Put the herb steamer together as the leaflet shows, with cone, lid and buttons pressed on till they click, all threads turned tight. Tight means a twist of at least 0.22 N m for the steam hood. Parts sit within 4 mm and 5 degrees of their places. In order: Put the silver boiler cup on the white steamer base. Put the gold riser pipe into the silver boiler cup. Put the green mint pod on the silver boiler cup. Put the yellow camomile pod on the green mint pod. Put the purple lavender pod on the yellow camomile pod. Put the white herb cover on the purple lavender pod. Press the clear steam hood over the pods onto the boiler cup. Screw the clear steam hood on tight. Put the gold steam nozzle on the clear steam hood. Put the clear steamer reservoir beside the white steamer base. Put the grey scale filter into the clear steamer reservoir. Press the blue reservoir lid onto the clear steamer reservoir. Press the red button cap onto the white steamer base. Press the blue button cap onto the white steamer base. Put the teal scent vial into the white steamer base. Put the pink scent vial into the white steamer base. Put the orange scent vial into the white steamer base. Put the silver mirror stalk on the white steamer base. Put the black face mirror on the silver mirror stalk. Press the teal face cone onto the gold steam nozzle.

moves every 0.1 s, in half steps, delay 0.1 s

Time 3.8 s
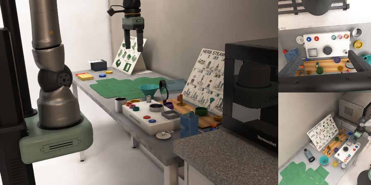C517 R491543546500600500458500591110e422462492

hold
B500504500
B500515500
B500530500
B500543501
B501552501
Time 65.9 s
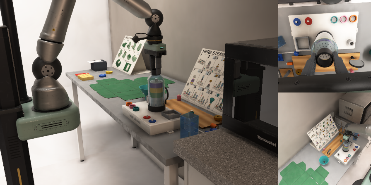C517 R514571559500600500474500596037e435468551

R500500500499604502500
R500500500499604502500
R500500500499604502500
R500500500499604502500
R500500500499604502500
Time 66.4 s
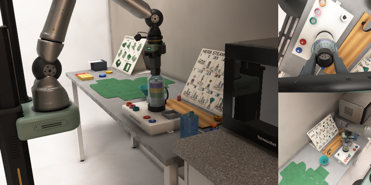C517 R514571559500600500567500575037e435468554

R500500500499602502500
R500500500500602500500
R500500500500604500500
R500500500502604501500
R500500500502604501500
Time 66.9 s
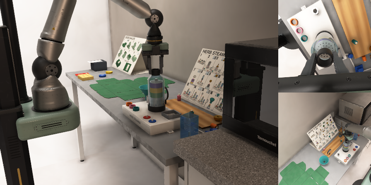C517 R514572559500600500599500485037e434469558

R500500500500604500500e499506525
R500500500500602500500
R500500500500602500500
R500500500500600500500
R500500500500586500500
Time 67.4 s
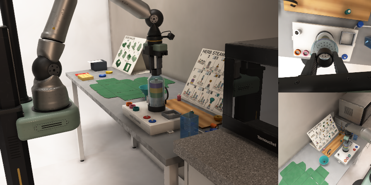C517 R514572559500600500543500410037e434470564

R500500500500566500500
R500500500500546500500
R500500500500530500500e498504516
R500500500500516500500
hold
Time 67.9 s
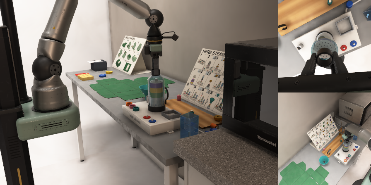C517 R514572559500600500504500400037e434472568

hold
R500500500500500500510
R500500500500500500509
hold
hold
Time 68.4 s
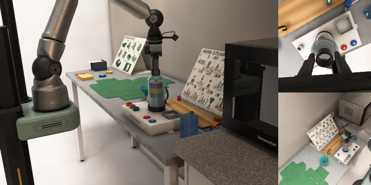C517 R514572559500600500503500400046e434472569

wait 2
R500500500500456500500
R500500500500412500500
R500500500500398500500
R500500500500396500500
R500500500502396501500
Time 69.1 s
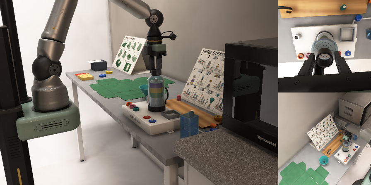C517 R514572559500600500561500421046e434470563

R500498500502398501500
R500498500500398500500
R500500500500396500500
R500500500500396500500
R500500500500398500500
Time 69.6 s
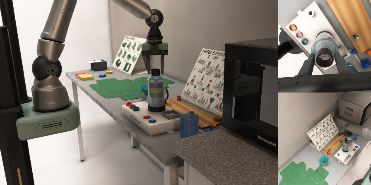C517 R514572559500600500600500508046e435469558

R500500500500398500500
R500500500500396500500
R500500500500396500500
R500500500500396500500
R500500500500398500500
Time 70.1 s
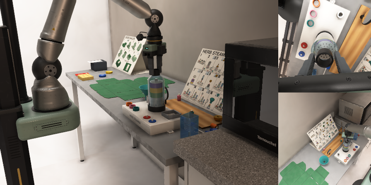C517 R514572559500600500548500588046e435468553

R500500500500398500500
R500500500499396502500
R500500500499396502500
R500500500500396500500
R500500500500398500500
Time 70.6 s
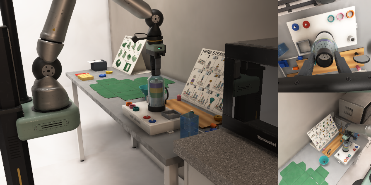C517 R514572559500600500453500588046e436468550

R500500500500398500500
R500500500500396500500
R500500500500396500500
R500500500500396500500
R500500500500396500500
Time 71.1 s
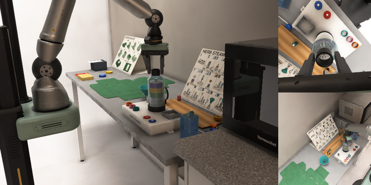C517 R514572559500600500400500508046e436468547

R500500500500398500500
R500500500500398500500
R500500500500396500500
R500500500500396500500
R500502500500400500500
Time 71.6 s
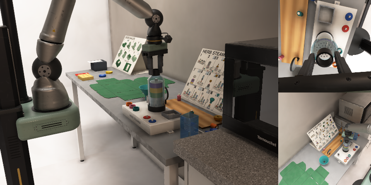C517 R514572559500600500438500421046e437468543

R500500500500416500500
R500500500500434500500
R500500500500454500500
R500500500500470500500
R500500500500484500500
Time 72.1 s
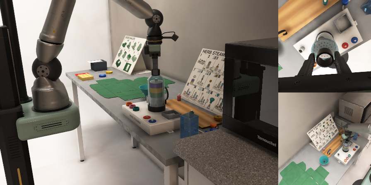C517 R514572559500600500499500400046e437468542

hold
hold
R500500500500500500478
hold
hold
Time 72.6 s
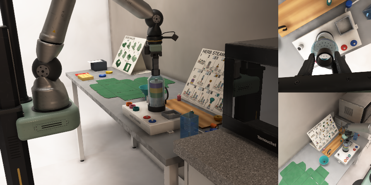C517 R514572559500600500503500400037e437468541

hold
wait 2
R500500500500544500500
R500500500500588500500
R500500500500604500500
R500500500500604500500
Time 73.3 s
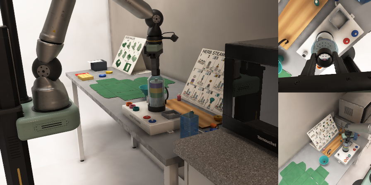C517 R514572559500600500452500412037e437468543

R500500500500602500500
R500500500500604500500
R500500500500604500500e495500518
R500500500500602500500
R500500500500604500500
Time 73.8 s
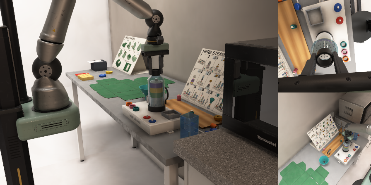C517 R514572559500600500400500491037e436468547

R500500500500604500500
R500500500500604500500
R500500500500604500500
R500500500500604500500
R500500500500602500500
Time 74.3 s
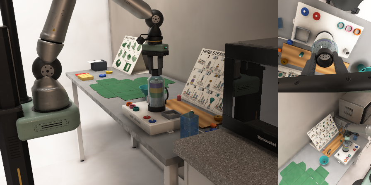C517 R514572559500600500439500579037e436468550

R500500500500602500500
R500500500500604500500
R500500500500604500500
R500500500500604500500
R500500500500604500500
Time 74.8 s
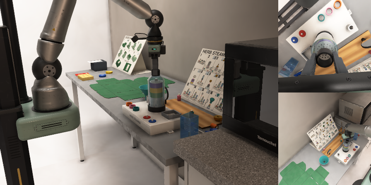C517 R514572559500600500533500594037e435469553

R500500500500602500500
R500500500500602500500
R500500500500604500500
R500500500500604500500
R500500500500604500500
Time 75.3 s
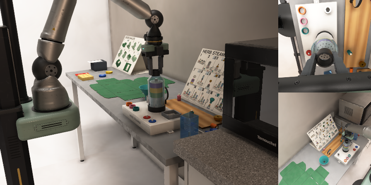C517 R514572559500600500597500525037e435469557

R500500500500604500500
R500500500500602500500e499504525
R500500500500602500500
R500500500500604500500
R500500500500604500500
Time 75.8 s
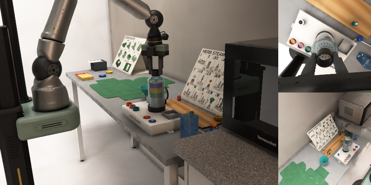C517 R514572559500600500574500432037e434470563

R500500500500600500500
R500500500500584500500
R500500500500566500500
R500500500500548500500
R500500500500532500500e499508519
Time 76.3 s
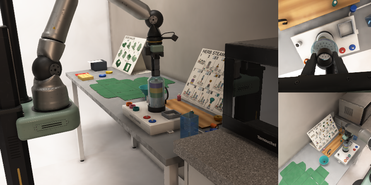C517 R514572559500600500511500401037e434472568

R500500500500518500500
hold
hold
R500500500500502500510
R500500500500502500509
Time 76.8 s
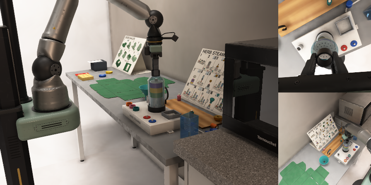C517 R514572559500600500504500400041e434472570

hold
hold
hold
hold
R500500500500476500500
R500500500500452500500
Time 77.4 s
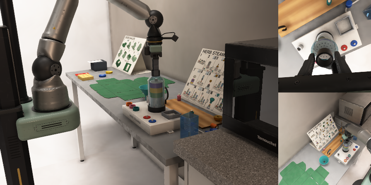C517 R514573559500600500511500401046e434472570

R500500500500444500500
R500500500500444500500
R500500500500442500500
R500498500500444500500
R500500500500456500500
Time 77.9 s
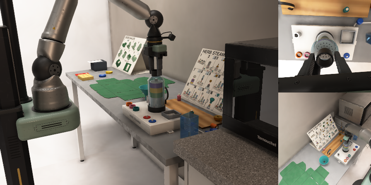C517 R514572559500600500561500421046e434471565

R500500500502470501500
R500500500500484500500
R500500500500494500500
hold
hold
